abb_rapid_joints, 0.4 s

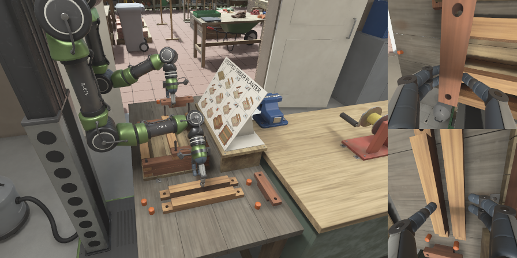R joints -10 -4 94 -52 -98 -83, 427 -280 896, 0 -22 -97, 0 97 -22, 60, tips 0 -39 145, 12 38 147, -12 38 147. L joints -12 -7 124 27 -109 113, 390 144 1026, -1 25 -97, 1 -97 -25, 32, tips 0 24 144, 12 -25 146, -12 -25 146. Torso joints 775. Base. Camera 230 -921 1626, 21 78 -59, 97 -25 1
T_ROB_R: MoveAbsJ [-9.8,-4.3,93.6,-52.4,-97.6,-83.4], vmax, fine, tool0;
T_ROB_R: g_MoveTo 59.5;
T_ROB_R: Set_thumb [0.0,-38.7,145.3];
T_ROB_R: Set_index [11.5,37.9,146.7];
T_ROB_R: Set_middle [-11.5,37.8,146.6];
T_ROB_L: MoveAbsJ [-11.7,-6.8,123.5,26.6,-109.2,113.0], vmax, fine, tool0;
T_ROB_L: g_MoveTo 32.2;
T_ROB_L: Set_thumb [0.0,24.4,144.3];
T_ROB_L: Set_index [11.5,-24.8,146.2];
T_ROB_L: Set_middle [-11.5,-25.0,146.3];
Set_torso [774.9];
Set_base [0.0,0.0,0.0];

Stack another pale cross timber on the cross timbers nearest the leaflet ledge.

T_ROB_R: MoveAbsJ [-10.0,-3.4,87.5,-51.9,-94.6,-79.1], vmax, fine, tool0;
T_ROB_R: g_MoveTo 48.4;
T_ROB_R: Set_thumb [0.0,-33.8,145.3];
T_ROB_R: Set_index [11.5,31.7,146.7];
T_ROB_R: Set_middle [-11.5,31.6,146.7];
T_ROB_L: MoveAbsJ [-10.2,-8.5,122.8,27.7,-106.3,110.6], vmax, fine, tool0;
T_ROB_L: g_MoveTo 17.6;
T_ROB_L: Set_thumb [0.0,-6.7,130.3];
T_ROB_L: Set_index [11.5,3.2,135.2];
T_ROB_L: Set_middle [-11.5,2.0,135.8];
